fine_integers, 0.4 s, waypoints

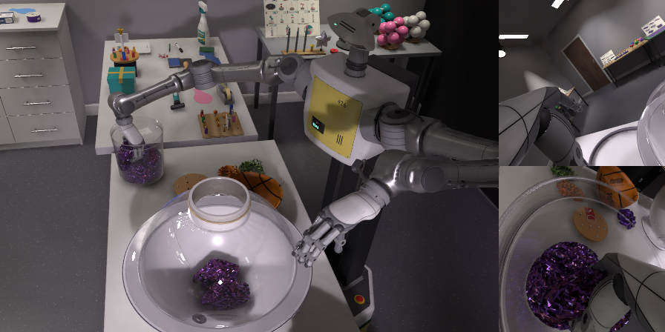R 594 -621 89, 22 -31 -93, -33 87 -37, 37, tips 14 22 134, 25 75 136, 6 74 135, -11 76 131. L 596 433 507, 38 0 -93, -93 0 -38, 104, tips 9 10 133, 25 -112 135, 6 -113 135, -11 -113 131. Base. Camera 1103 822 1204, -49 -62 -62, -81 59 5
59422,-62125,8940,-5597,28847,-5246,3694,1385,2171,13392,2473,7521,13565,630,7447,13521,-1104,7607,13142,59647,43271,50695,-20087,20097,-3913,10370,877,993,13308,2489,-11245,13485,649,-11259,13531,-1136,-11316,13132,0,0,0

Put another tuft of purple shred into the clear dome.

59431,-62128,8938,-5592,28846,-5249,1638,1561,3242,13410,2487,6367,13495,631,6505,13494,-1105,6363,13172,59634,43273,50699,-20091,20098,-3918,10370,877,993,13308,2492,-11245,13485,650,-11259,13531,-1138,-11316,13132,6,-1,2
